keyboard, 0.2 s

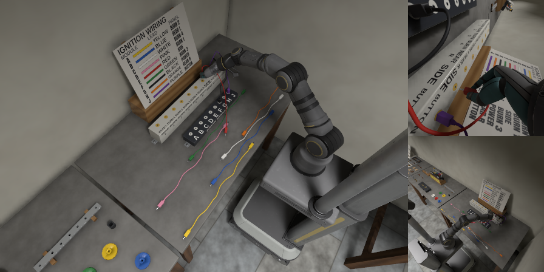R 2 891 911, -44 71 55, -78 0 -63, 2, tips 14 29 104, 13 48 105, 6 38 52. Base. Camera 1873, 1 85 52, 100 -1 0

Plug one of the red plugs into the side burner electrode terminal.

> d1 s1 x2
